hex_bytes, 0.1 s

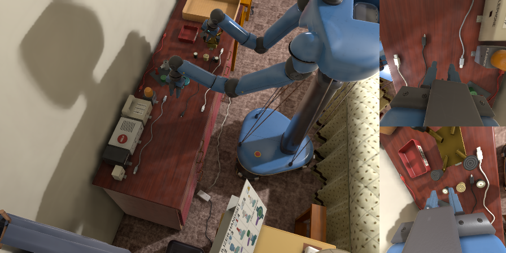R 61 1315 1368, -26 93 27, 83 35 -43, 30. L -120 1372 985, -8 98 -16, -89 0 45, 30. Base. Camera 1470, -2 87 49, 100 3 0

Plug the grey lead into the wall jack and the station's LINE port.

800800800800800800AEE800800800800800800AE68688E7826
